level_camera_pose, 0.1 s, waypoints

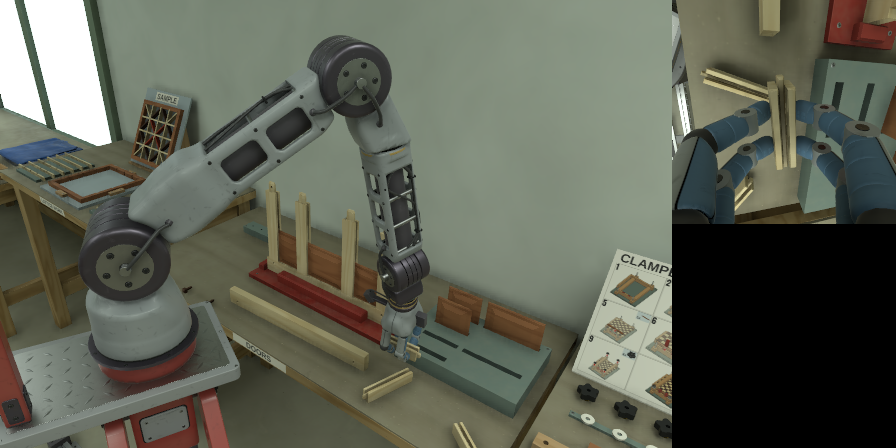R 155 746 870, 9 97 24, 54 -25 80, 15, tips 19 -17 146, 18 14 146, -18 15 146, -18 -16 146. Base. Camera 872, 0 45 89, 100 -1 0
R539686467509597524554475580015t500500500i500500500m500500500r500500500 B500500500

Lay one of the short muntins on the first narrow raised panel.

R532681478506597525555476580000t500510496i500484493m500485494r500517493 B499500500
